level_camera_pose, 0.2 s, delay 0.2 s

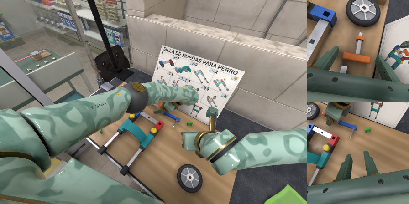R 142 439 206, -2 82 56, 100 0 3, 28. L 35 570 447, -58 75 30, 47 1 88, 88. Base. Head 22 50. Camera 598, 0 77 64, 100 0 0
R535610301498582556600500503028 L509642362442575530547501588088 B500500500 E500500

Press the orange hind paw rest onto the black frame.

L509643362442575530547501588048 E499500
